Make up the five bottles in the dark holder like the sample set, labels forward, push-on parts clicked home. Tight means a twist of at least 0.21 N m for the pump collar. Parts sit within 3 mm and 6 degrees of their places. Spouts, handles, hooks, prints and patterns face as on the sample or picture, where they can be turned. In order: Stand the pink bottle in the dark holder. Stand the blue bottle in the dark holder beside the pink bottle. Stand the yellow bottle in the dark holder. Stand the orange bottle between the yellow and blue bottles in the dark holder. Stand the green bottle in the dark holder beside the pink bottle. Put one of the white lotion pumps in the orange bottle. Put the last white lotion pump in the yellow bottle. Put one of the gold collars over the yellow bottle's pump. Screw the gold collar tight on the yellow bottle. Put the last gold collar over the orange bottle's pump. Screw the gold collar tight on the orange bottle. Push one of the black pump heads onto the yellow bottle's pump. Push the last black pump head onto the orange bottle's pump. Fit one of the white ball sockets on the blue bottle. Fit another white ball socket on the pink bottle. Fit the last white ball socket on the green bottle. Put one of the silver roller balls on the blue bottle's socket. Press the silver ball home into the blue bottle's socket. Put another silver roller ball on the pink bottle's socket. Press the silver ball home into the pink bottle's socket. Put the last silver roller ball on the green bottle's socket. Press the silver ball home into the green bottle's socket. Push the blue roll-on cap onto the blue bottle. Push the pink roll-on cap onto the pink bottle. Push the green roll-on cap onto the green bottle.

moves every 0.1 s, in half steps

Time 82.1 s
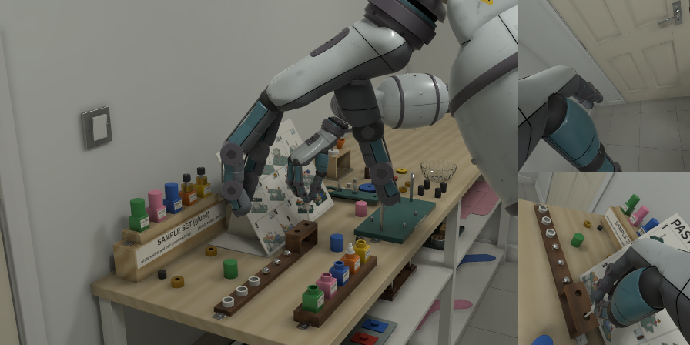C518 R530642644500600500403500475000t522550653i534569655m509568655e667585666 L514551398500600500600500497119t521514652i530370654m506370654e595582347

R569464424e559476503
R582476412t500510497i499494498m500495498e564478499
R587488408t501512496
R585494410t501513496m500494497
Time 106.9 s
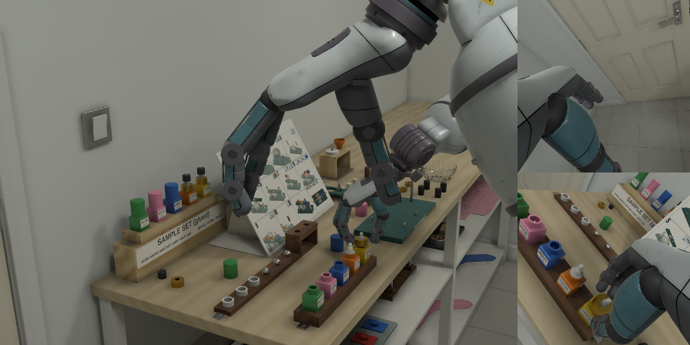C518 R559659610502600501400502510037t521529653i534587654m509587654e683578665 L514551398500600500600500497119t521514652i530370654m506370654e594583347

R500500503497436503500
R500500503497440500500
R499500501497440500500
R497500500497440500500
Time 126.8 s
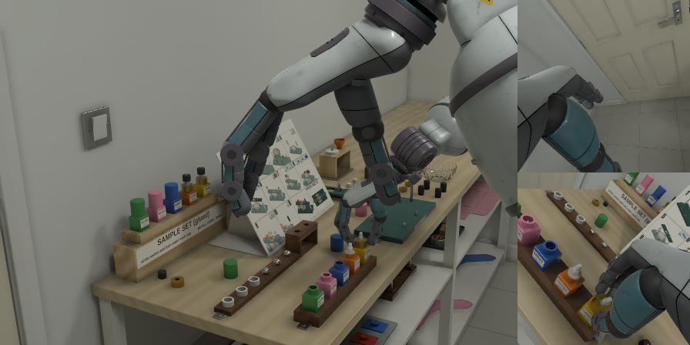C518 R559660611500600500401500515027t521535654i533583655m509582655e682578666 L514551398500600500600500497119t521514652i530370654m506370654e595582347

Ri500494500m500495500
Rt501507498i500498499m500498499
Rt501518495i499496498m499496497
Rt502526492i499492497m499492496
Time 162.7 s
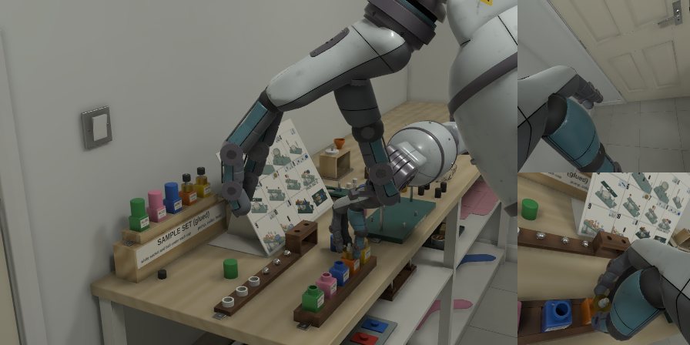C518 R550659596500600500454500589023t521534653i534579655m508576654e638606659 L514551398500600500600500497119t521514652i530370654m506370654e594583347

hold
Rt500500499i500501500m500501500
Rt500499500m500501500
Rt500496500i500504500m500504500
Rt501494500i499507499m500510499
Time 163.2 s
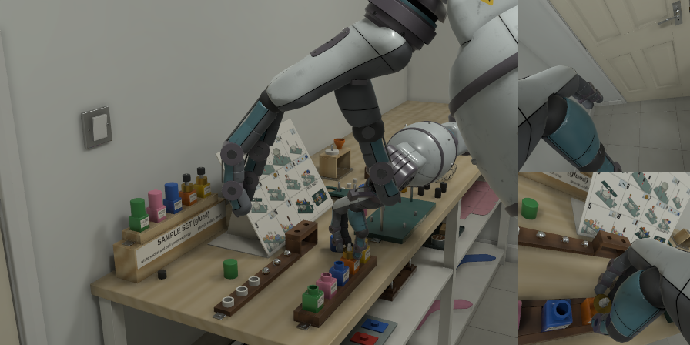C518 R550659596501600500454500589028t521532653i535582655m508579655e637607659 L514551398500600500600500497119t521514652i530370654m506370654e594583347

Rt501496500m501510499
Rt501499500i499503500m501505500
R500500500500492500500
R500500500500472500500
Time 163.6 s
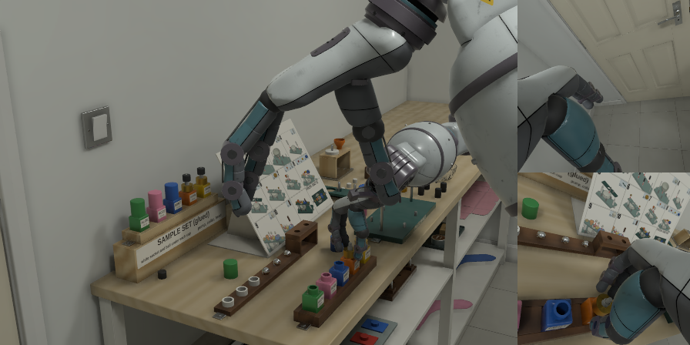C518 R550659596501600500453500588039t521528653i533588654m509588654e638606659 L514551398500600500600500497119t521514652i530370654m506370654e594583347

R500500503500446500500t500501500i500499500
R501500501499416501500
R501498501499398501500
R503498503499394501500
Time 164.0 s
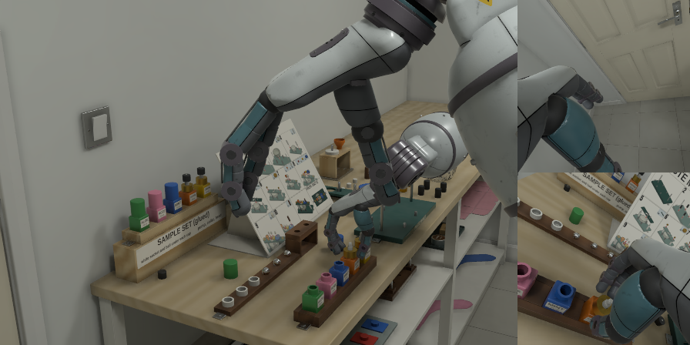C518 R550660596502600501415501552038t522529653i533587655m509587654e654597664 L514551398500600500600500497119t521514652i530370654m506370654e594583347

R501498501497400503500
R499498501496412501500
R499498501496422501500
R499498501496428501500
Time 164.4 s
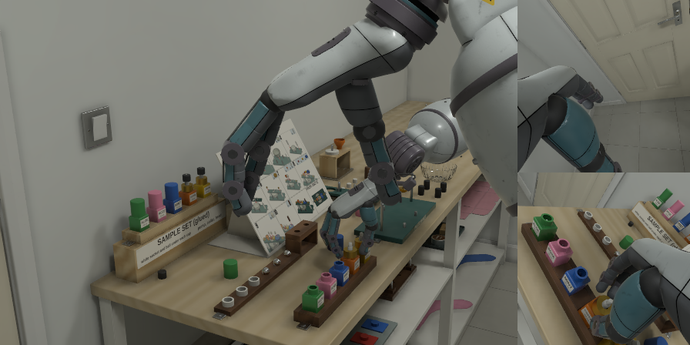C518 R550660596502600501400502491038t522529653i533587655m509587654e667586666 L514551398500600500600500497119t521514652i530370654m506370654e594583347

R499498501496430501500
R499498501497432500500
R497500503497434500500
R497500500497434500500
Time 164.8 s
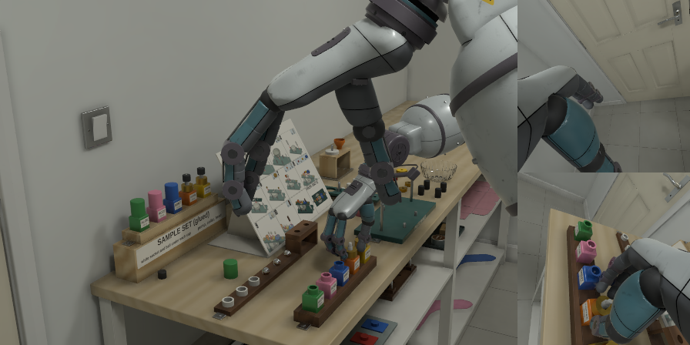C518 R550660596501600501416501446037t522529653i533587655m509587654e668585666 L514551398500600500600500497119t521514652i530370654m506370654e594583347

R497498500499432501500
R497498500499430501500
R497500500499424499500
R497500500500412497500e427544491
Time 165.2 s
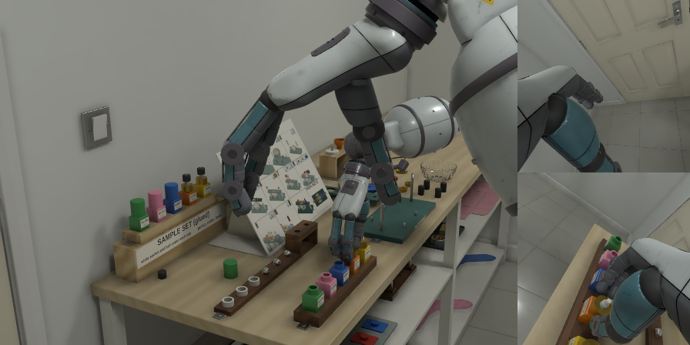C518 R550659596500600500451500413037t522529653i533587655m509587654e662591666 L514551398500600500600500497119t521514652i530370654m506370654e594583347

R497500497500400497500
R497498497499388499500
R497500497500384497500i500499500m500499500
R497500497502388496500t500504500i500495500m500496500
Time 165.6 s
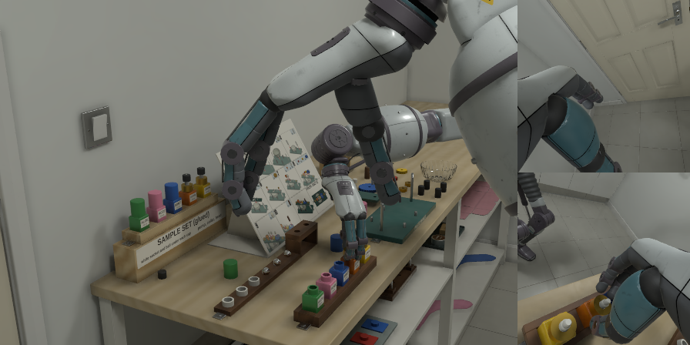C518 R550660596499600499523500403037t522529653i533586655m509587654e643601662 L514551398500600500600500497119t521514652i530370654m506370654e594583347

R497498497503392497500m500496500e392544458
R497498497503414497500i500495500m500495500
R499498499503440497500t500503500i500495500m500495500
R500500500503468497500t500503500i501500500m500495500
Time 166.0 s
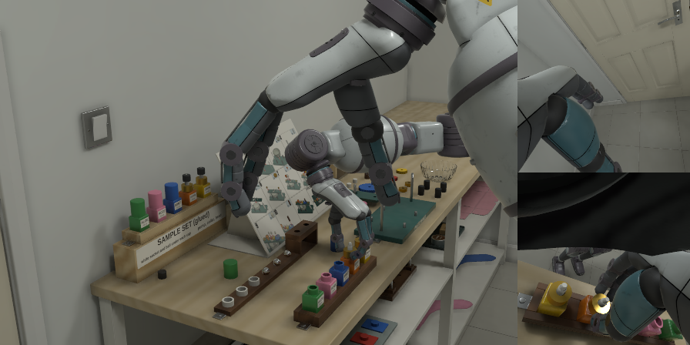C518 R549659596500600499574500433028t522533653i534581655m509581654e627608655 L514551398500600500600500497119t521514652i530370654m506370654e594583347

R500500500501490499500t500498500i500501500m500495500
R500500500501518499500m500495500
R500500500501544499500m500495500e535484517
R501500501500574500500t500508499i500495499m500498499
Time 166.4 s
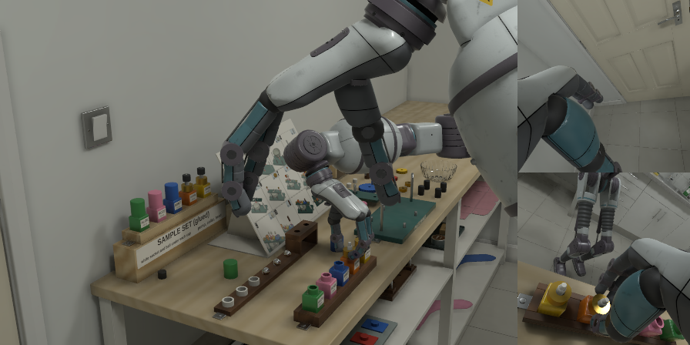C518 R549660596501600500568500427028t522531653i534582655m509575655e628607656 L514551398500600500600500497119t521514652i530370654m506370654e594583347

R503498503499598501500t501517497i499491498m499496497
R503500503499610501500t502524494i499488497m499492496
R503498503499614501500m499491496
R503500500499612501500t504521494i498487496m500490496
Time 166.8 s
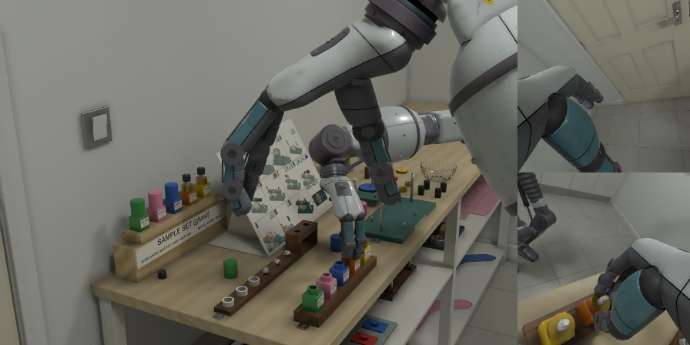C518 R550660596502600501503501400020t519537652i535580655m509574653e647600663 L514551398500600500600500497119t521514652i530370654m506370654e594583347

R503500500498608504500t505521494i497486496
R503498500498594504500m500492497
R504498499497582503500
R501500499497574503500
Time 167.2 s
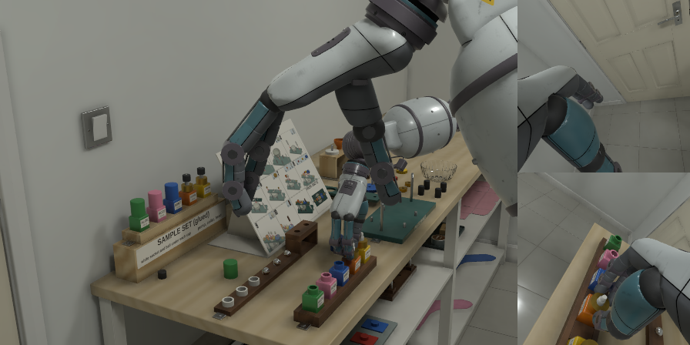C518 R550659596501600501439501420020t520537653i534580655m509573653e663589666 L514551398500600500600500497119t521514652i530370654m506370654e594583347

R501500499499572501500
R503500497499568501500
R503500497500566503500
R503502497501566501500
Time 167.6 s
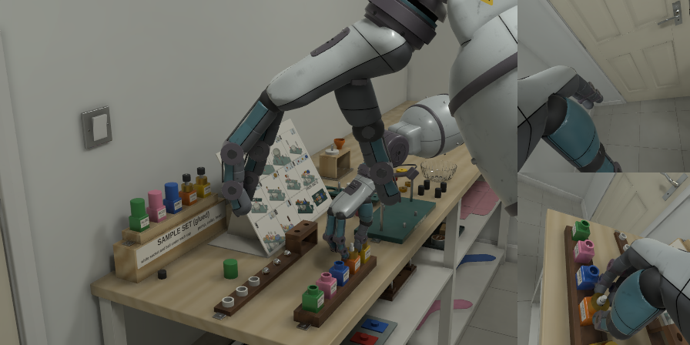C518 R550660597501600500409501458020t520537653i534580655m509573653e669584666 L514551398500600500600500497119t521514652i530370654m506370654e594583347

R502502496500568500500
R500502494500570500500
R500502494499574501500
R500502494500584500500t505521494
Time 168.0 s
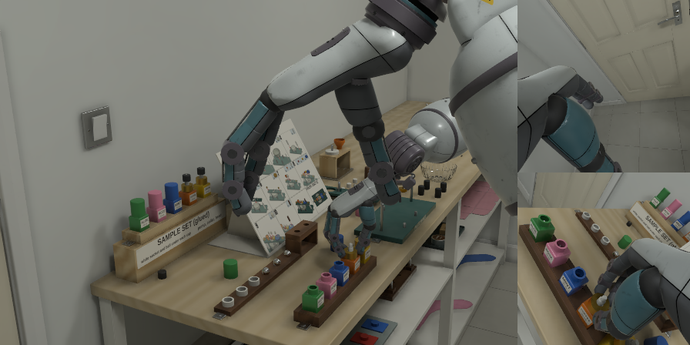C518 R550660596501600500400501506020t520537653i534580655m509573653e667587666 L514551398500600500600500497119t521514652i530370654m506370654e594583347

R500502494500596500500e421558490
R497502494500604500500
R497500494501608501500
R497500494501592499500t505522493m500494498
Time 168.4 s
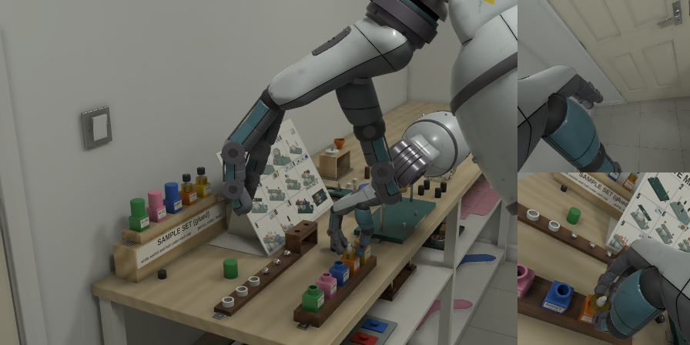C518 R551660596500600499428500569020t521536653i534580655m509573653e649599663 L514551398500600500600500497119t521514652i530370654m506370654e594583347

R496500493501568499500e411550470
R495500494501540499500t503522493i498487496m500493497
R496500496501518499500
hold
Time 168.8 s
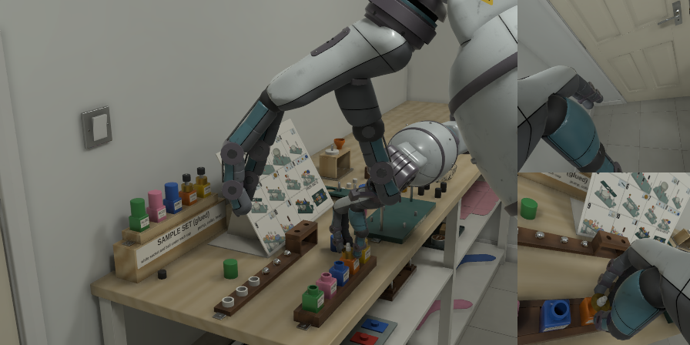C518 R551659596500600500454500589019t519537652i535580655m509574653e638606659 L514551398500600500600500497119t521514652i530370654m506370654e594583347

hold
Rt505519495i498489497
Rt502509498i499495499m500496499
Rt500499500i500501500m500501500
hold
Rm500501500
Rt501499500i500501500m500501500
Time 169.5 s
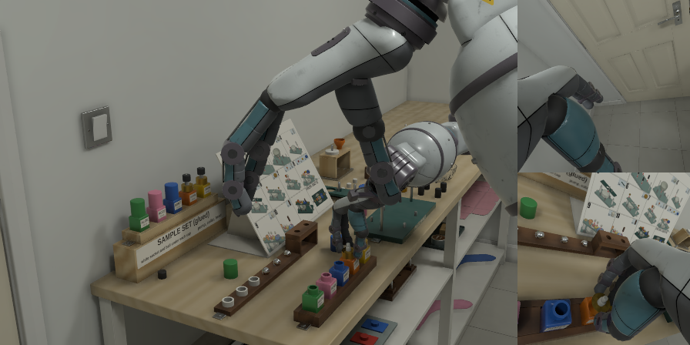C518 R550659596501600500454500589023t518535653i535582655m508575653e637606659 L514551398500600500600500497119t521514652i530370654m506370654e594583347

Rt501498500i500502500m500502500
Rt501494500i499505499m500508500
Rt502493500i499506499m501513500
Rt502496501i499503500m501513501
Rm501505501
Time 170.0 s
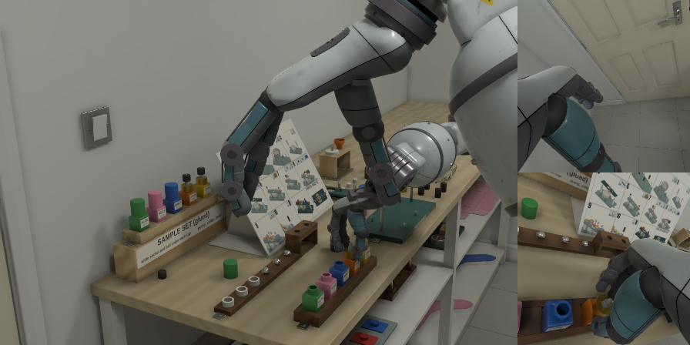C518 R550660596501600500454500589039t520529653i534588654m509588654e637606659 L514551398500600500600500498119t521514652i530370654m506370654e594583347

R500500500500484500500t501501500i500499500m500500501
R501500501500460500500i500499500m500497500
R501500501500432500500t501500500
R501500501499406501500m500499500
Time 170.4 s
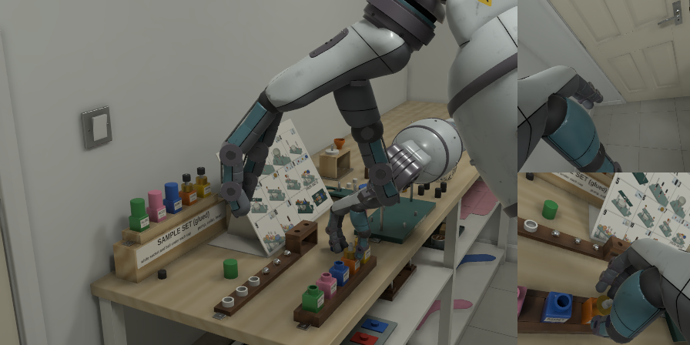C518 R550660596501600501433500574037t521530653i534587655m509587654e645602662 L514551398500600500600500497119t521514652i530370654m506370654e594583347

R503500503499396501500
R503498503497398503500
R501498501497406503500
R499498501497422503500
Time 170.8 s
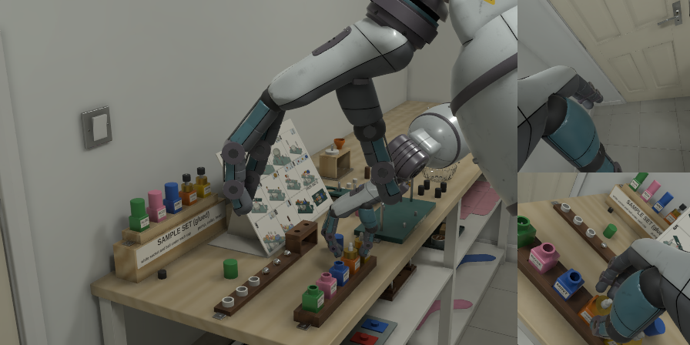C518 R550660596501600501401501514038t521529653i534587655m509587654e664589666 L514551398500600500600500497119t521514652i530370654m506370654e594583347

R499498501496442501500t500502500i500497500m500498500
R499500501496470501500t500505500i500495500m500495500
Rt500505500i500494500m500495500
R500500500499498501500t500505500i500494500m500495500
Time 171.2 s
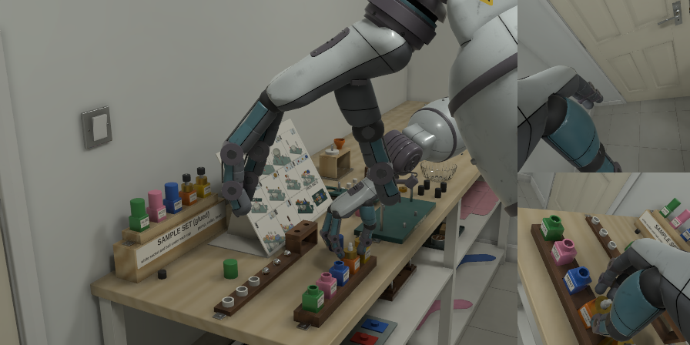C518 R550660596500600500401500488029t521533653i534582655m509582654e669585666 L514551398500600500600500497119t521514652i530370654m506370654e594583347

Rt500504500i500494500m500495500
Rt500499500i500494500m500499500
Rt500501500i500499500m500499500
Rt501512497i499496498m500496498
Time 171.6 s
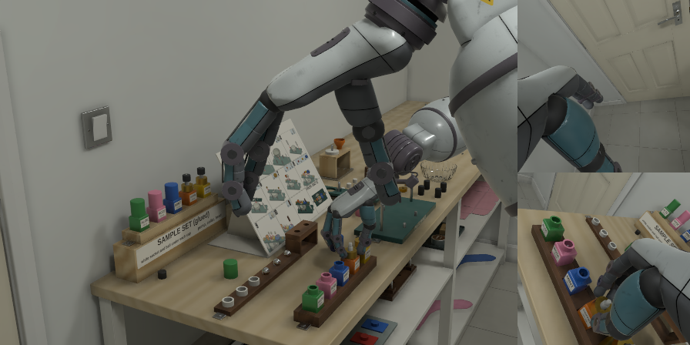C518 R550660596500600500401500487026t521532654i534577655m509580655e669585666 L514551398500600500600500497119t521514652i530370654m506370654e594583347

Rt502520495i498494497m499492497
Rt501516496i499494498m499493497
R500500500500504500500t501516496i499492498m499492497
R500500500500520500500m500492497
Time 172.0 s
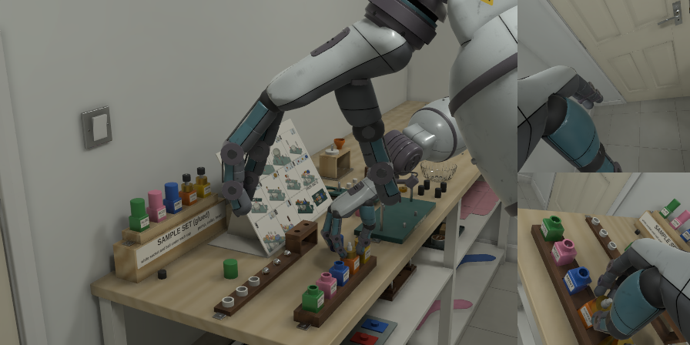C518 R550660596500600500401500488023t521536653i534578654m509579654e669585666 L514551398500600500600500497119t521514652i530370654m506370654e594583347

R501500499501538499500
R501500499501552499500
R499500499500558500500t503517495
R499500499500560500500t505520494i498492497m499490496
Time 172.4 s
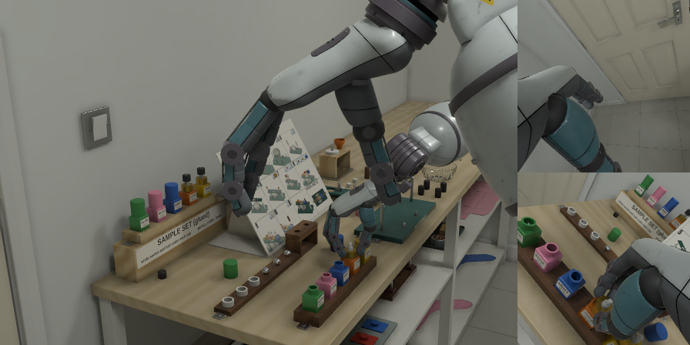C518 R550660596500600500401500515022t519536653i534576654m509580654e664589666 L514551398500600500600500497119t521514652i530370654m506370654e594583347

R500500500500560500500t506522494i498492497m499489496
R500500500503560500500t508523493i498491497m499488495e437538490
R500502500503560500500
R499502499501554499500
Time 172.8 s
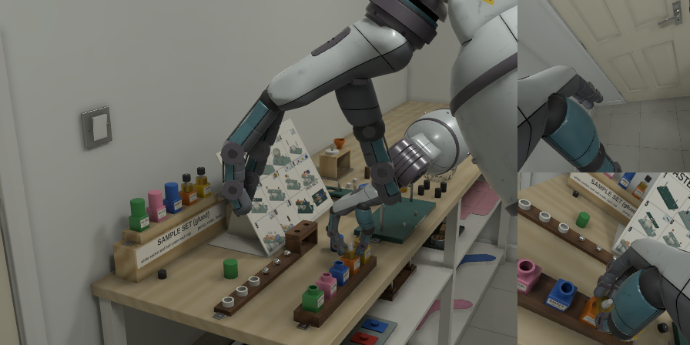C518 R550659596499600499419500558020t515537652i534575654m509580654e653596664 L514551398500600500600500498119t521514652i530370654m506370654e594583347

R500502500501546499500t511522494
R501502501503528497500
Rt513522494i498493498m499485495
hold
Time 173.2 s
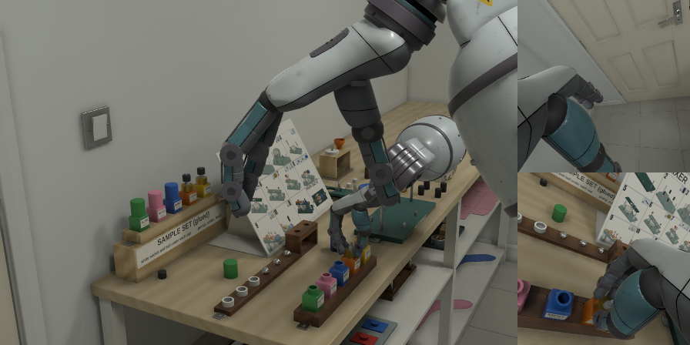C518 R550659596500600500432500574019t520538653i534573653m508582655e646601662 L514551398500600500600500497119t521514652i530370654m506370654e594583347

hold
Rt503514496i499496499m500489496
Rt496502500i500499500m500497499
Rt495497500i500501500m500500499
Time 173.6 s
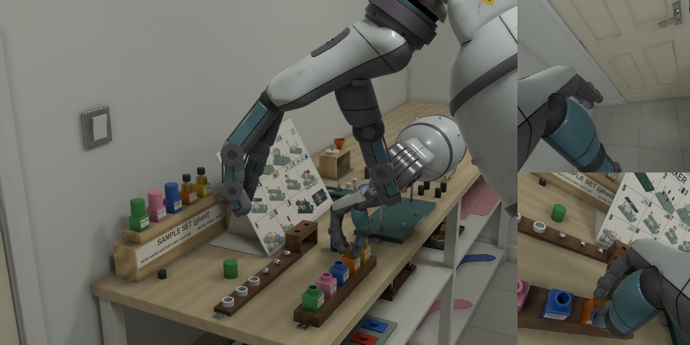C518 R550659596500600500433500574018t525539653i534572654m508582655e645601662 L514551398500600500600500497119t521514652i530370654m506370654e594583347

Rt496497500i500502500m500501500
hold
Rt498498500i500502500m500501500
Rt498497500i500504500m500503500
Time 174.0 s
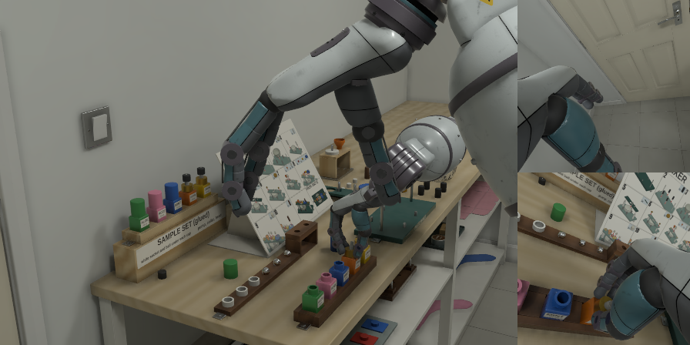C518 R550659596500600500433500574024t522535653i534575654m508584655e645601662 L514551398500600500600500497119t521514652i530370654m506370654e594583347

Rt499492500i500512500m500507499
Ri500514500m501505499
Rt501496500i500509501m501502500
R500496500i500502501m501498500
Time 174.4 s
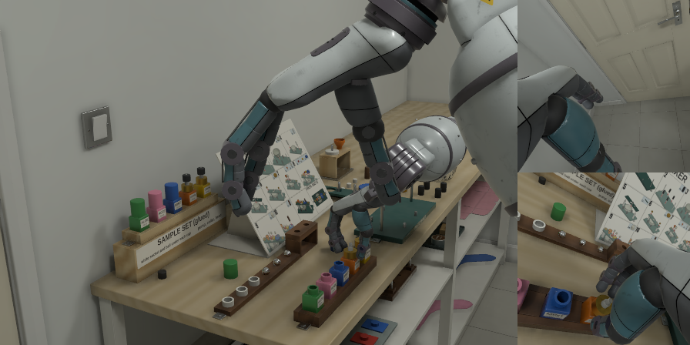C518 R550660596500600500433500574040t521528653i534588654m509590654e646601662 L514551398500600500600500497119t521514652i530370654m506370654e594583347

R500478500
R502456509500498500500
R508438533499490501500
R515436562499480501500t500502500i500498500m500498500
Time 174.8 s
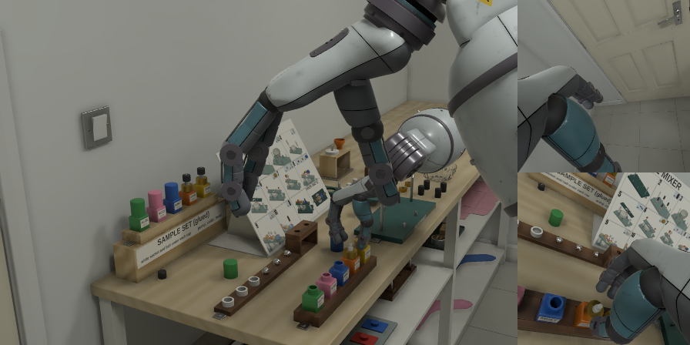C518 R551652598500600500431500572039t521528653i534587655m509588654e649597663 L514551398500600500600500497119t521514652i530370654m506370654e594583347

R525456591500472500500i500499500m500499500
R530484611501466501500t500501500i500499500m500499500
R531508621500464503500t500501500i500499500m500499500
R532524622499462501500t501510498i499495499m499495498e636410490
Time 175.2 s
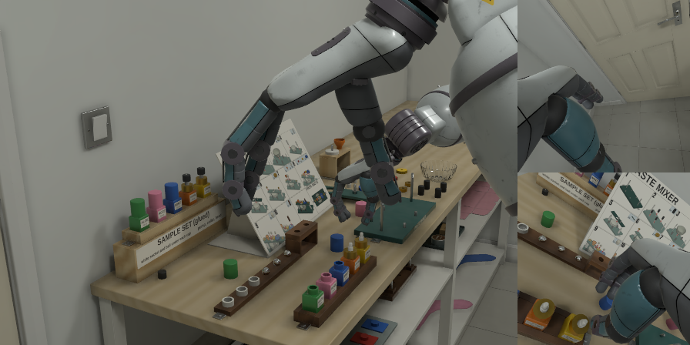C518 R555647616500600501418500558036t521530653i534586655m509586654e676579666 L514551398500600500600500497119t521514652i530370654m506370654e594583347

R531540621499462501500t500500501i500499500m500499500
R528550615500464503500t500501500i500499500m500499500
R525564599500472503500t499496501i500502501m500501501
R519570577500478503500
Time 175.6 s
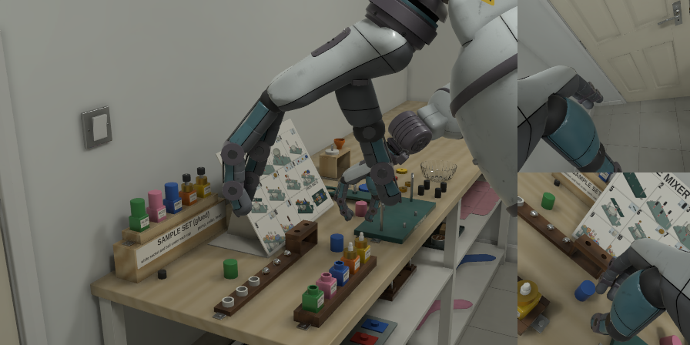C518 R562657641499600501406499533031t522532653i533584655m509584654e693567663 L514551398500600500600500497119t521514652i530370654m506370654e594583347

R510566547499486501500
R507550523
R503528506500498500500
hold
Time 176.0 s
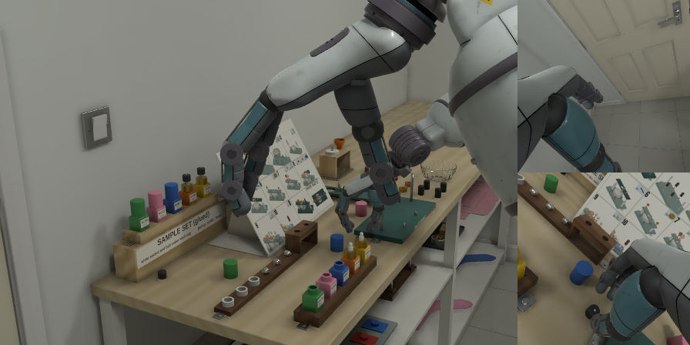C518 R563668647499600500404499527033t521531653i533585655m509585654e693566663 L514551398500600500600500497119t521514652i530370654m506370654e594582347

hold
hold
R500514500
R500528500
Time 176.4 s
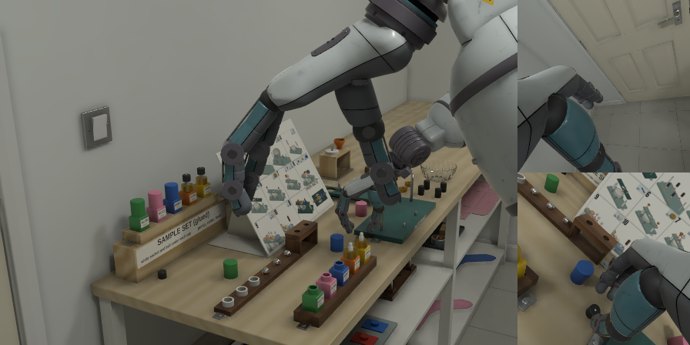C518 R563668647499600500404499527033t521531653i533585655m509585654e692567663 L514551398500600500600500497119t521514652i530370654m506370654e594582347

R501534499
R500530500t500502500i500497499m500499500
R500522500t500505500i500494499m500495500
R500516500t500505500i500494500
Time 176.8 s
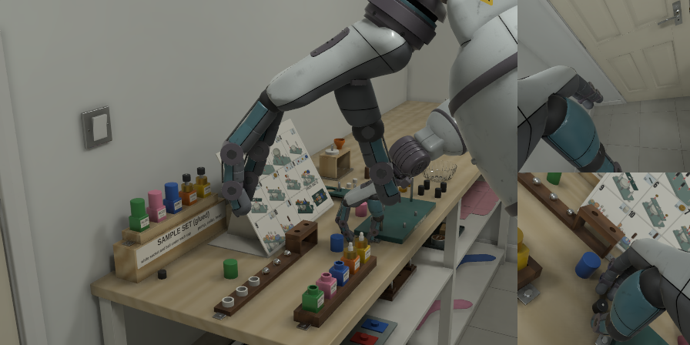C518 R564675647499600500404499527029t521533653i533582654m509583654e690569664 L514551398500600500600500497119t521514652i530370654m506370654e594582347

Rt500505500m500495500
Rt500504500i500496500m500495500
Rt500504500i500495500m500495500
Rt500505500i500495500m500495500
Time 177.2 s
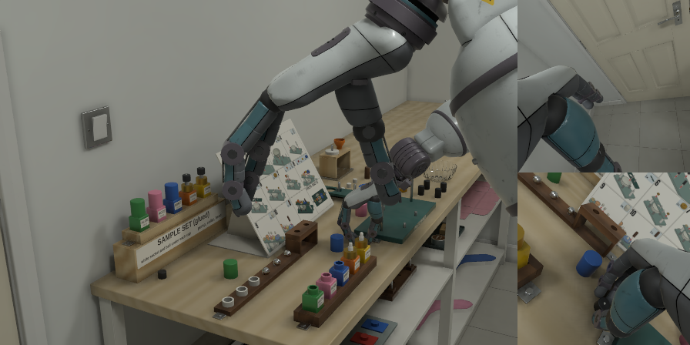C518 R564675647499600500404499527018t521538653i533576655m509576654e690569664 L514551398500600500600500497119t521514652i530370654m506370654e594582347

Rt500505500i500495500m500495500
Rt500501500i500494500m500495500
Rt500504499i500498499m500499499
Rt501509497i499497498m500497498
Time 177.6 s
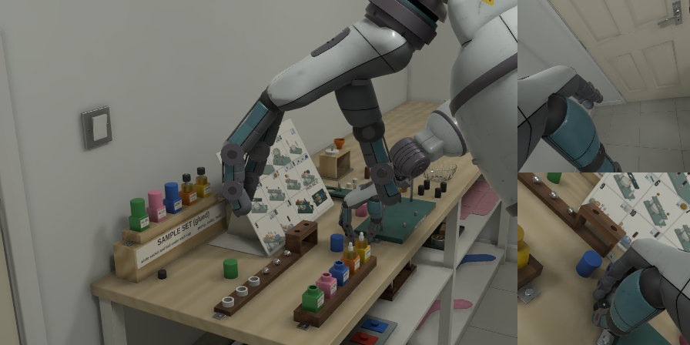C518 R564675647499600500404499527014t521538654i534572655m509573655e690569664 L514551398500600500600500497119t521514652i530370654m506370654e594582347

Rt501516495i499496497m500496497
Rt501516495i499494498m500494497
R500498500t501514496
R500482500i499493498
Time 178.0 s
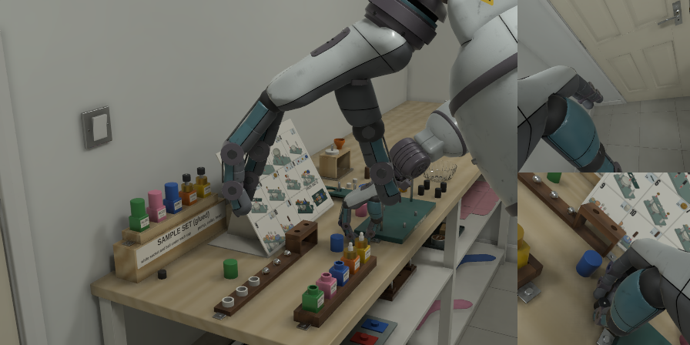C518 R564675647499600500404499527011t522541653i534573654m509574654e690569664 L514551398500600500600500497119t521514652i530370654m506370654e594582347

R499462496501498501500e519494497
R497440476501492501500
R495428453500482500500
R492422429499472499500
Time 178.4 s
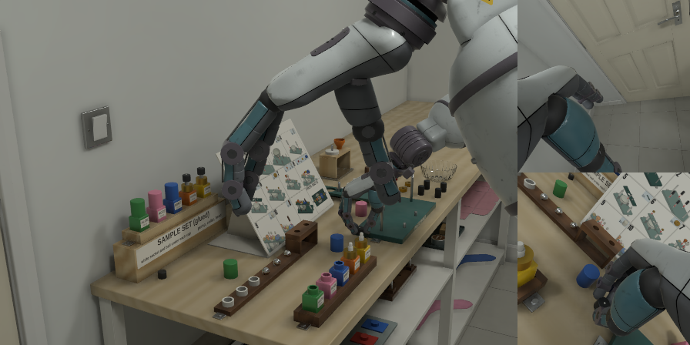C518 R563665643498600501402498521011t522541653i534573654m509574654e693566663 L514551398500600500600500497119t521514652i530370654m506370654e594582347

R490426415499464499500
R488434406500460500500
R487444402500458500500e486512505
R489458405497460500500e476522506
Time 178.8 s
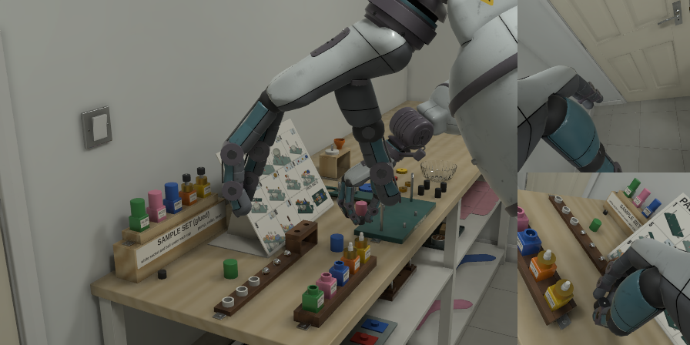C518 R561651624498600501400498494011t522541653i534573654m509574654e692565663 L514551398500600500600500497119t521514652i530370654m506370654e594583347

R489474416497466500500
R492494440499476499500
R495512464499486499500
R498514486
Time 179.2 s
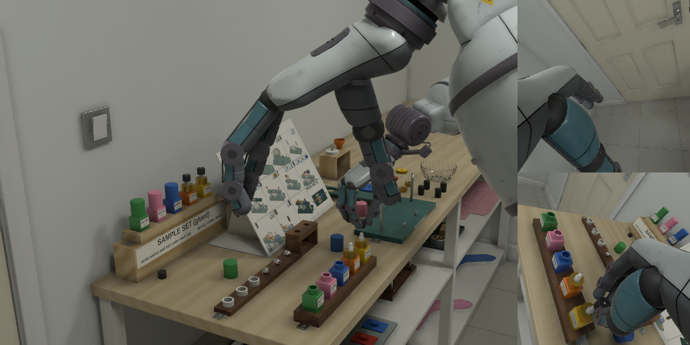C518 R559648611499600500403499476011t522541653i534573654m509574654e687570664 L514551398500600500600500497119t521514652i530370654m506370654e594583347

R499508496
hold
R500500500500498500500
hold
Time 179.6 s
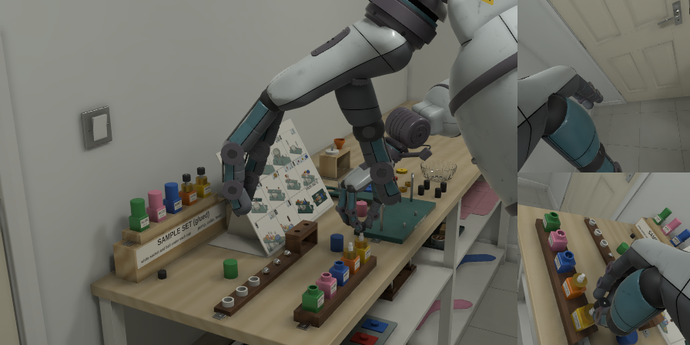C518 R559649611499600500403499475011t522541653i534573654m509574654e687570664 L514551398500600500600500497119t521514652i530370654m506370654e594583347

hold
R501502499499500501500t502516495i498492497m499492496
R503504500498500504500t503521493i498489496m499489495
R503510500t503522492
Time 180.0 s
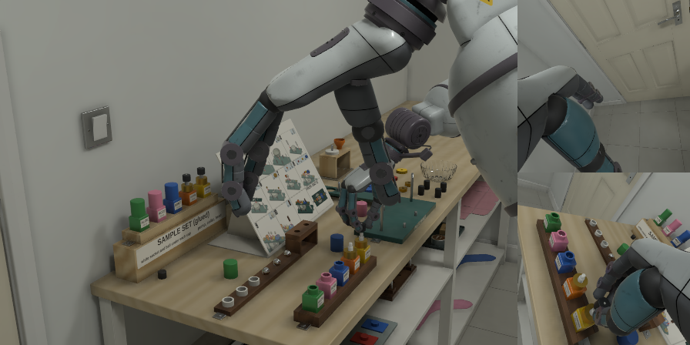C518 R559650610498600499403497475011t522542653i534572654m509573654e687569664 L514551398500600500600500497119t521514652i530370654m506370654e594583347

R501516501
R500520500
R499518501t502521493
R500512500
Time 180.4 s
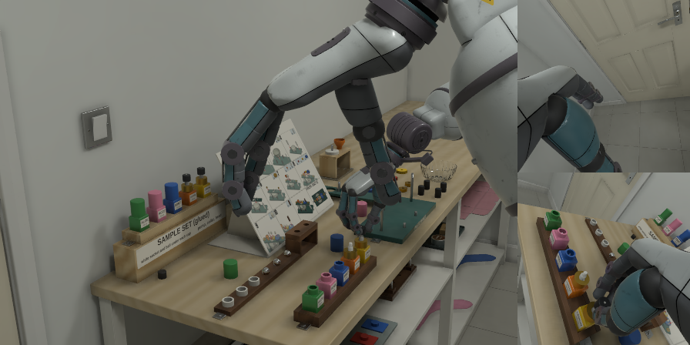C518 R559652611497600499403496475010t522542652i534572654m509573654e687569664 L514551398500600500600500497119t521514652i530370654m506370654e594583347

R500512500
hold
hold
R500520500
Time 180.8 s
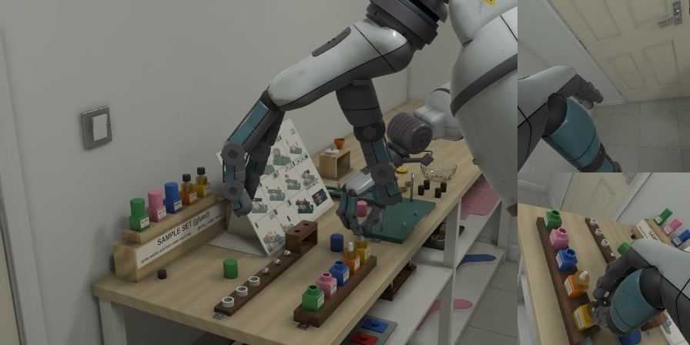C518 R559652611496600499403496475010t522542653i534572654m509573654e687569664 L514551398500600500600500497119t521514652i530370654m506370654e594583347

R500528500
R500536500
R499540501
R497536500
